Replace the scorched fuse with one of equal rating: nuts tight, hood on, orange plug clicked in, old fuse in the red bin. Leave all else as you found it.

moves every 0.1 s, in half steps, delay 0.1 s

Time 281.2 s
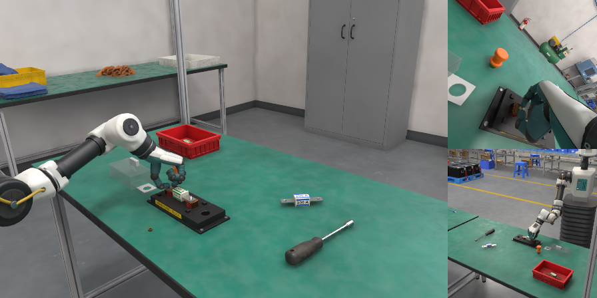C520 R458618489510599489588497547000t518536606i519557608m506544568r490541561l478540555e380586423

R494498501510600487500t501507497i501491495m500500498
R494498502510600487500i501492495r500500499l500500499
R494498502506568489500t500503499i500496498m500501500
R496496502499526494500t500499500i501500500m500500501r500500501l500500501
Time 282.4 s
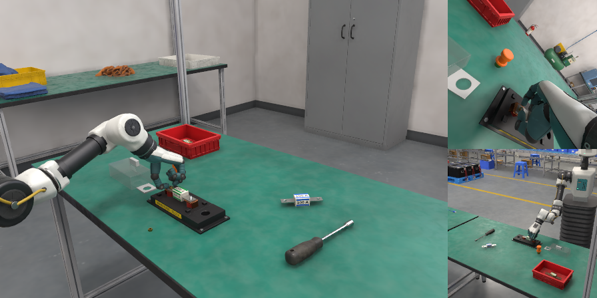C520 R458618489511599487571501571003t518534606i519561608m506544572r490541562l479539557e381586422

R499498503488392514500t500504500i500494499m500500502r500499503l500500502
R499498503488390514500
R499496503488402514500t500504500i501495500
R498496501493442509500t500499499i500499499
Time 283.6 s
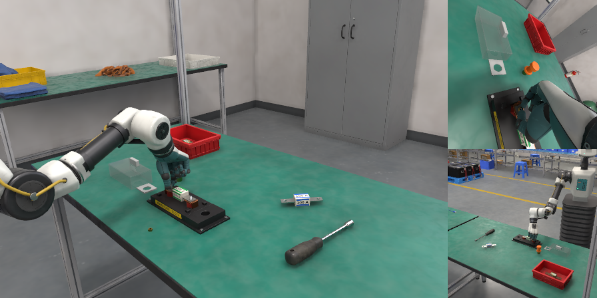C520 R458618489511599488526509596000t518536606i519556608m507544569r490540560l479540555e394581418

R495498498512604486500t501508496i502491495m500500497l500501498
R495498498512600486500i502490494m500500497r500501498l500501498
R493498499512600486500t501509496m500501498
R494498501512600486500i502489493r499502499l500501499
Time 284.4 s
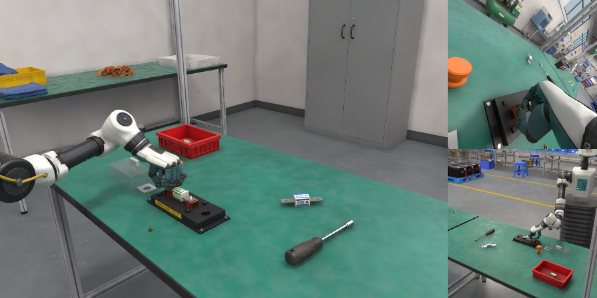C520 R457618488511599488597487480000t517536606i518556609m507545564r490542557l478541552e378579434

R496498502496488502500t501498500i500502500
R498498501491440508500t501497500i500503500
R499496498489412511500
R501492497490404513500t499500500
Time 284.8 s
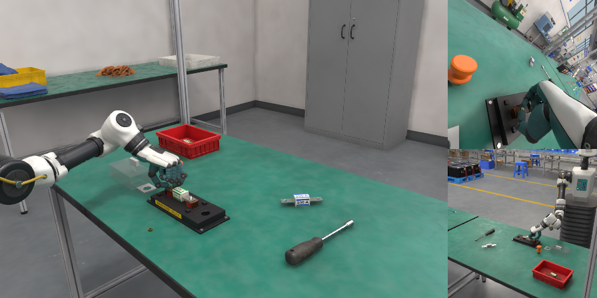C520 R457618489512598487599489502002t517534606i518559609m507545564r491541557l478541552e377580433

R502492499488402514500t500501500i500502500l500499501
R501494502488400512500t500501500i500502499m500499505r499500503l501498503
R499496503488400512500t501499500i500501499m500500506r499499503l500499502
R499498503488398514500t500499500m500500506l501498503
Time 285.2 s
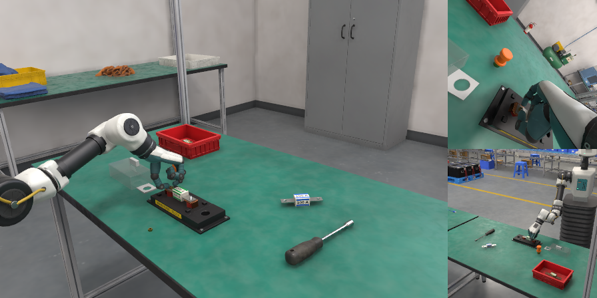C520 R458617489512598486573501569003t517535606i518561608m507544567r490541559l479540554e380586423

R499498503489394515500t500504501i500495500m499500506r500499507l500499506
R499496503487392516500
R499498503487398514500t500504500i500495500
R499498503493432509500t500499499i500499499m500500501
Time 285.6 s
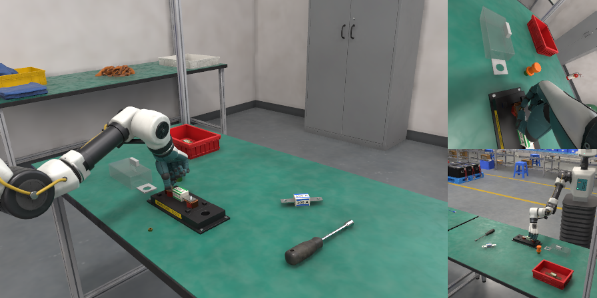C520 R458618490513598486502514599000t518536607i518557609m506544574r490540566l478539560e394581419

R498498501500480504500t500502497i501496497m500500499r500500499l501501499
R497498497504538498500m500500498r500500497l501501498
R496498495509582492500t501504498i501496498m500500497l501500497
R496496495513604486500m500500497r500500497l500500497
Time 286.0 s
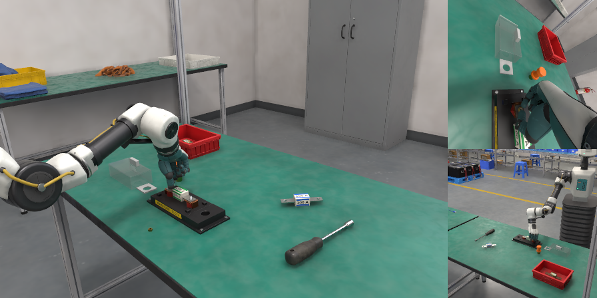C520 R458618490512598487502513599000t517535606i519556607m506544572r490540564l479540558e398578420

R494496496513610486500t501505498i501495498m500500497r500500497
R494498496512606486500t501505498i501494497m500500497l500500498
R495498498512602486500t501506497i501493496m500500497r500501498l500501498
R493498499512602486500i501492496r500501498
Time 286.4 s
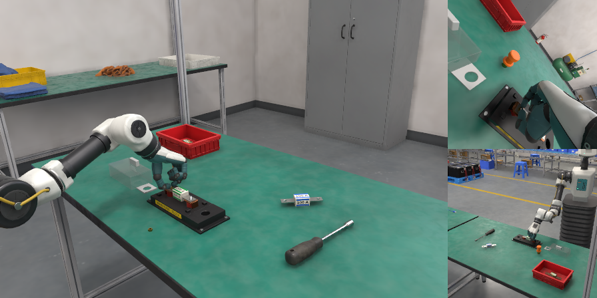C520 R458618489511599487573501569000t517536606i519557608m506544568r490540561l479539555e383586420

R494498501511600485500t501507497l500501498
R494498501511600485500i502491495m500500499r500501498
R494498501512600486500t501508496i502490494
R494498502508582488500t501505498i501494497
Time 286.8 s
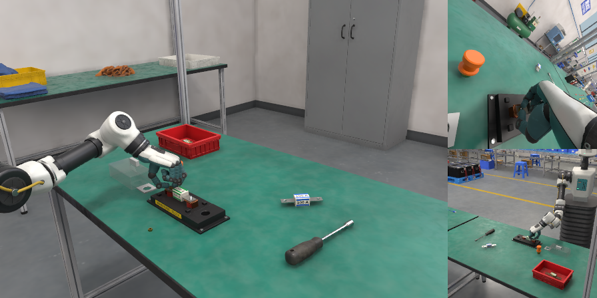C520 R457618488511599488599489500000t517536605i519557608m506544567r490541559l478541553e377582430

R494496502502544490500t500501500i500499500r500499501l500500501
R496498502497498499500t501498500i500502500m500500501
R497498499492450508500t501497500i500503500
R499496498488418512500
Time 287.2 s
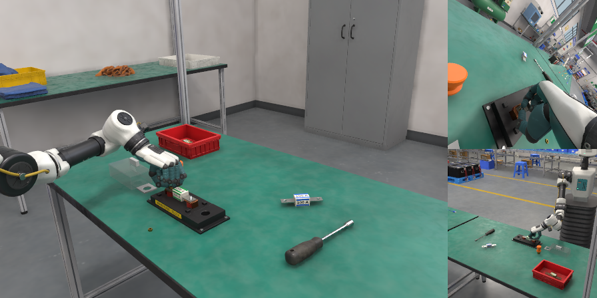C520 R457618489512598487597486482000t517536605i518558609m506544567r490540560l478541554e378577437

R499492498488406512500t500499500i500501500
R502492499488402514500t500501500i500501499
R500496500488400514500t500501500m500500503r500500502l500500502
R501496502488400514500t500500501m500500505r500500504
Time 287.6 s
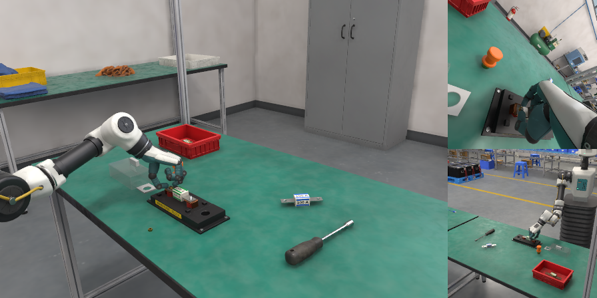C520 R457617489512598486586497551002t517534606i518560608m506544567r490540560l478541554e378585425

R501496502487398514500m500500505
R500496504487394514500t500501501i500498500m500500504r500500504l501498504
R499498503487394516500t500504500i500495500r500500503
R498498501487394516500t500504500
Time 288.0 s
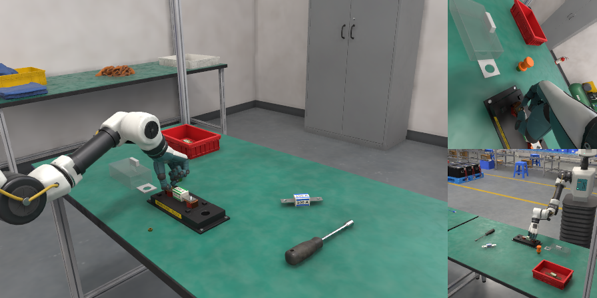C520 R458618490513598486526510596002t517534607i518559608m506543573r490540565l479539558e389584419

R498498501492422512500t500499500i500495500m500500501l500500501
R498498501496468506500t500500499i500499499
Rt501503498i501497498m500500499r500500499l500501499
Rm500500497r500500497l500501498
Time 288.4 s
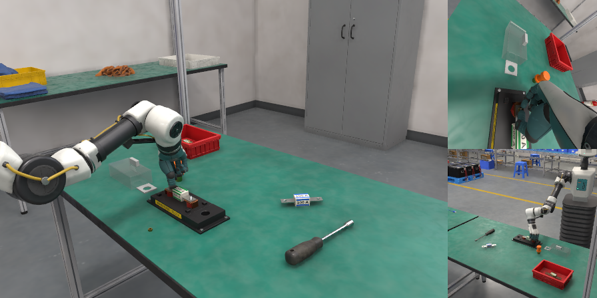C520 R458618490513598487480516597000t517535606i519556608m506543574r490540566l479539560e400575422

Rt501505498i501496498l501500497
Rm500500497r500500497l500500498
R497498497502514499500t501506497i501495497r500501498l500500498
R497498497506556493500i501494497m500500498r500501498l500501498
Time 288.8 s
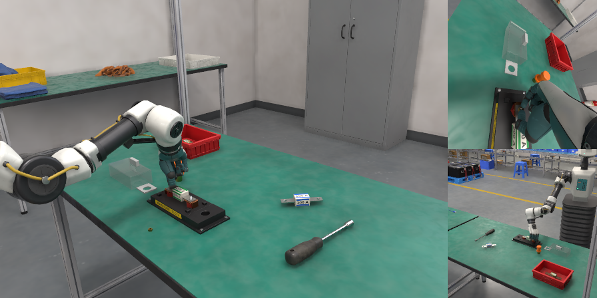C520 R458618490513598487482516597000t518536606i519556608m506543570r490540562l479539557e400575422

R496498495512592486500t501507497m500501498r500501498
R496498495515606485500i501493496m500501498l500501498
R494498496513606486500
R495498498513604486500t501508496i501491495m500500498r499501498
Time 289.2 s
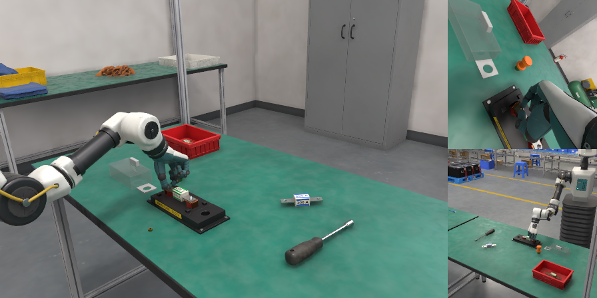C520 R458618489512598487546506588000t518536606i519557608m506544568r490541560l478541554e389584419

R493498499513602484500
R493498499511600485500t501509496i502490494m500500498l500500499
R494498501511600485500
R494498501513598484500t502510495i503488493m500500498r500500498l501500498
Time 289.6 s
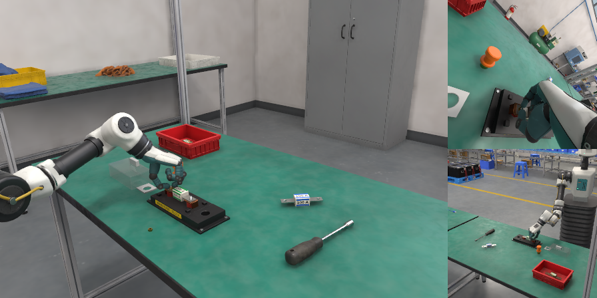C520 R457618488511598486595493532000t517537606i518557608m506544566r490542559l478541553e378585425

R494498502513598484500l500500499
R494498502508572488500t501505498i501494497r500500499
R496498502502532495500t500499500i500501500m500500501r500500501l500500501
R498498501497482503500t501497500i500503499
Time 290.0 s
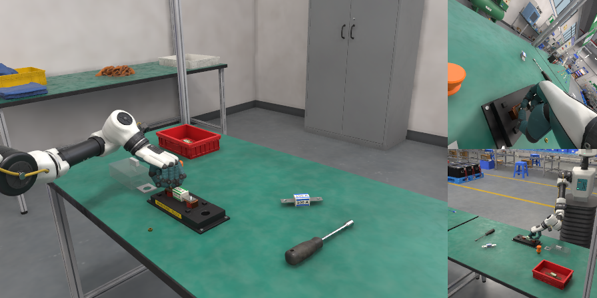C520 R457618489513598486595484473000t517537606i518557609m506544564r490542557l478541552e378576437

R500498500491436510500t501497501
R499494498488412512500t500499500i500502500
R499492498488406512500
R502492499488402514500t500500499i500501500m500499504r500499503l500500502
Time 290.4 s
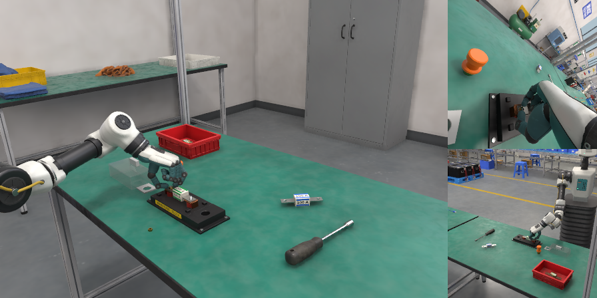C520 R457618489512598485597491521002t517535606i518560608m506544565r490542558l478541553e377582430

R501494502488400514500t500499500m500500506r500498503l500500503
R500496504488402514500m500500506r500498504l501498505
R499498503487398516500t500499501m500500504r500499503
R499498503487394516500t500504501i500495500m500500503r500500504l501499503
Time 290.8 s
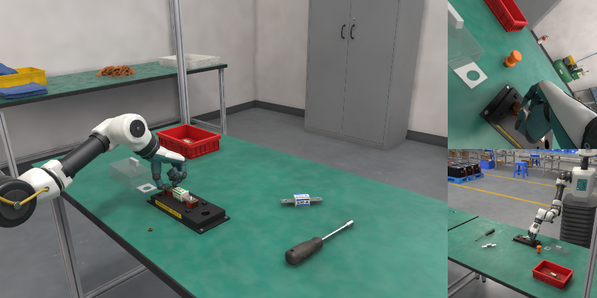C520 R458618489513598485557505582003t517534606i518561608m506544572r490540562l478539557e383586421

R499498503487392516500
R499498503487400516500t500504500i500495500
R498498501491438510500t500499499
R497500499497486503500t501502497i501496497
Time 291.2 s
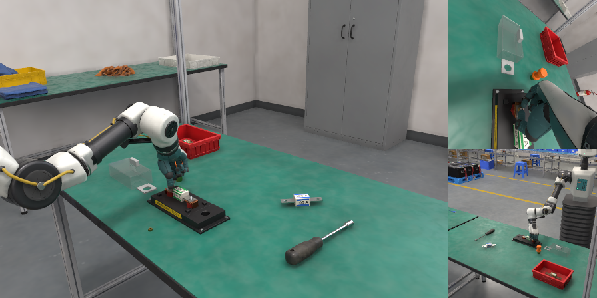C520 R458618490514598486485516598000t517536607i518556608m506544574r490540566l479539559e398577421

R497500497505542496500t501503497m500500498r500501498l500500498
R496498495511586489500t501506497i501496498m500500497r500500497
R495496493513602486500m500500497r500500497l501500497
R496498495515604485500t501506498i501494498m500500497r500500497
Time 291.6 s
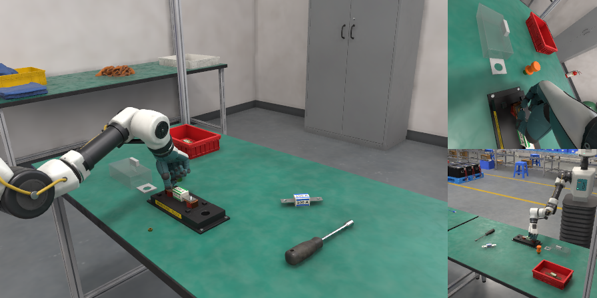C520 R458618490513598486523511597000t517535606i519556608m507544571r490540563l478539558e394581419

R494498496513604486500t501506497i501493496m500500497l500501498
R495498498513600486500t501507497i501492496m500500497r500501498l500501498
R493498499513600484500i502491495r500501498
R493498499511600485500t501508497m500500498l500501498
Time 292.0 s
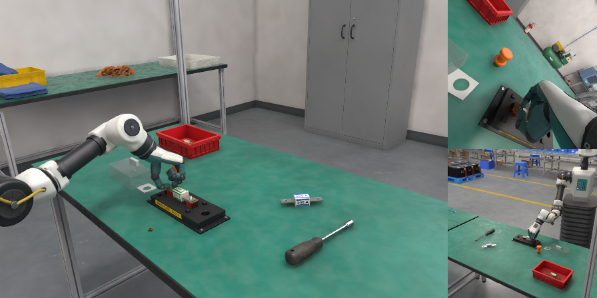C520 R458618489512598487584497554000t517536606i518556608m507544568r490541561l479540555e380586422

R494498501512600486500t501508496i502490494r500501498
R493498503513600484500t501509496i501489493m500501498
R494498502509584485500t501505498i500493496m500500499
R496498502505546491500t500501500i500499500m500500501r500499501l500500501
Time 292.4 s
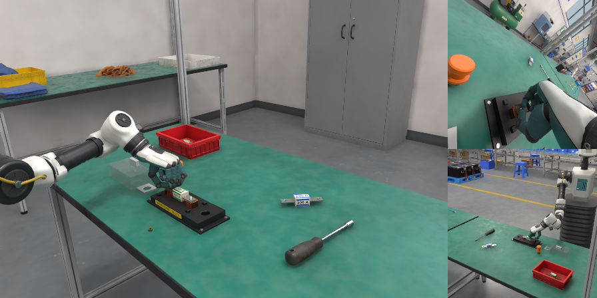C520 R457618488513598486597485483000t517536606i519557609m507544566r490542558l478541553e377580434

R496498502500498500500t501498500i501502500
R498498501492450508500t501496501i500503500
R499496498488418512500t501496500i501503499
R499492498488406514500t500499500
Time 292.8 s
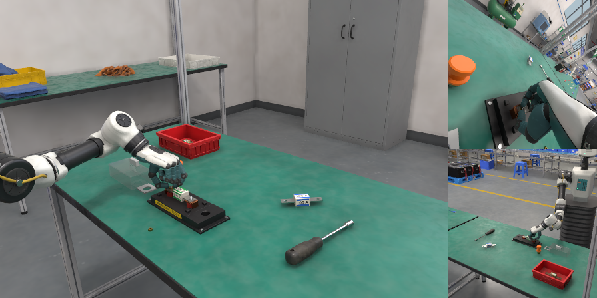C520 R457618489512598486599487498002t517534606i519559609m507544567r490541560l478541554e377579434

R502492499488402514500t500501500i500502500m500500501r500500501l500499500
R503494501488400514500t500501500i499501500m500499504r500500502l501499503
R501496502488402514500m500499505r500500504l501498503
R499496503487398514500m500500505r500500504l501499504
